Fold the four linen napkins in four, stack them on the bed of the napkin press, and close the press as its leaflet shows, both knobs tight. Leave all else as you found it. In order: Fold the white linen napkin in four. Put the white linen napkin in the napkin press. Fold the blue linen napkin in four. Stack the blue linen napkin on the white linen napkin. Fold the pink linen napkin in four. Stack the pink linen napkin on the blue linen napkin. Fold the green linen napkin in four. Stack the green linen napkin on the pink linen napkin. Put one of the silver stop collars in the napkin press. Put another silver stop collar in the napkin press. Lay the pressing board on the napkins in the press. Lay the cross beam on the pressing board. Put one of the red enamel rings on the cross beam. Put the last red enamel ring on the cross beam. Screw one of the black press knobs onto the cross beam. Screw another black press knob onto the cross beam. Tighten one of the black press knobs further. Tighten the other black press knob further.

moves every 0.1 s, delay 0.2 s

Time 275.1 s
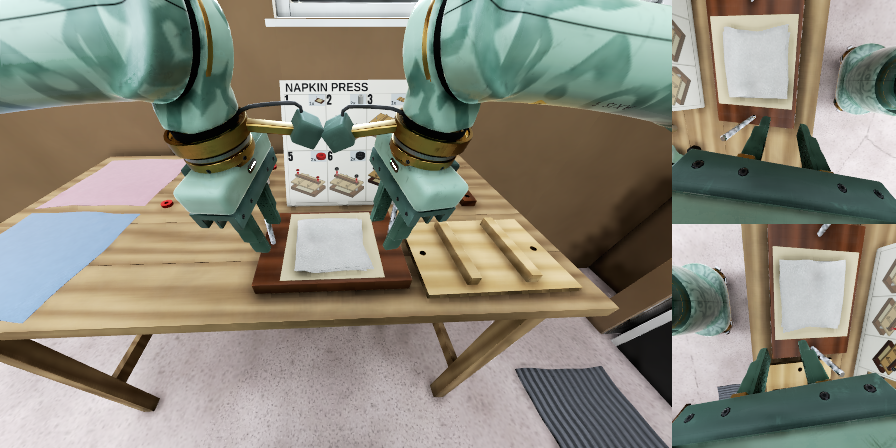C541 R515552310489598514468483593040e592510292 L473551309509598515482516403038e398508280 E497541

R509486502496485494504 L479484505495513505503
R509487502496485494500 L477485506495513505500
R509488502496486495500 L476486506495512505500
R508491502497489496500 L481489506496509504500
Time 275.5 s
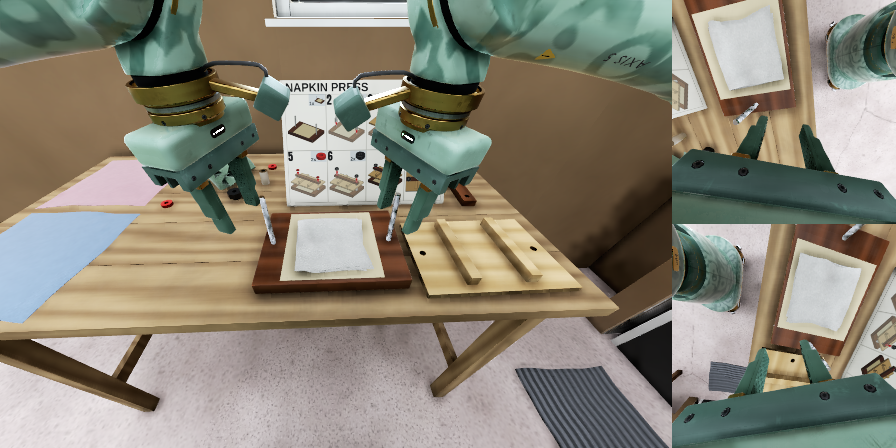C541 R519547311494600506448492585044e591508291 L465545311505600506463508407045e397507279 E497541

R506493501497492497500 L486491505497507503500
R503496500498496498500 L492495502
R501499500500499499500
hold
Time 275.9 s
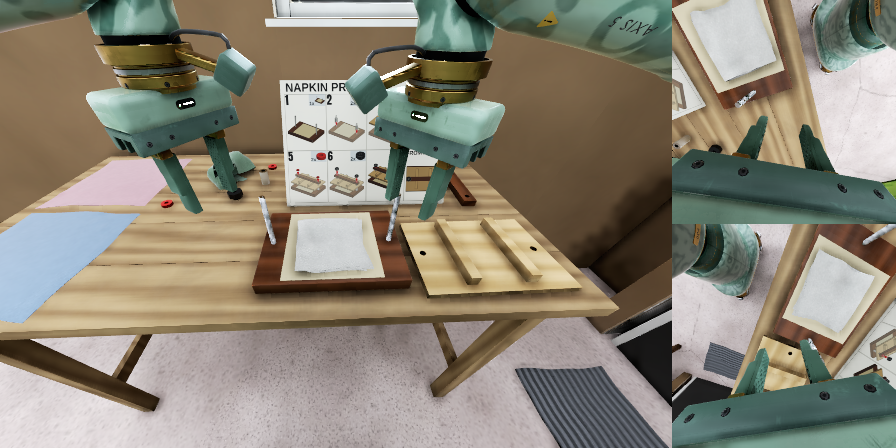C541 R522543312500600500435500576044e589506291 L457541313500600500451500413045e396505277 E497541

hold
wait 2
R500499499 B500503500
L500499500 B501510500
B502517500
